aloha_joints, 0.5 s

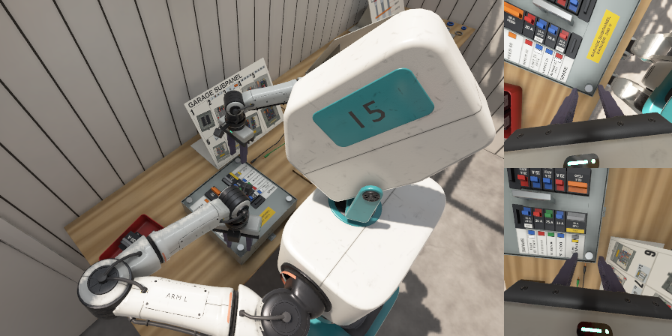R joints 96 23 -101 76 -83 83 144, 543 -120 108, 1 0 -100, 100 -4 1, 50. L joints 100 39 -102 136 -89 80 -141, 289 126 106, 0 0 -100, -84 -54 0, 50. Torso joints 351. Base. Camera 18 335 946, 42 -43 -80, -72 -69 -1
[1.743, 0.682, -1.786, 2.373, -1.552, 1.405, -2.467, 0.39, 1.676, 0.395, -1.770, 1.322, -1.442, 1.440, 2.515, 0.39, 0.351, 0.000, 0.000, 0.000]

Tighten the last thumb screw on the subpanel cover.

[1.899, 0.900, -1.712, 2.390, -1.343, 1.513, -2.327, 0.39, 1.782, 0.606, -1.727, 1.642, -1.404, 1.527, 2.350, 0.39, 0.352, 0.000, 0.000, 0.000]
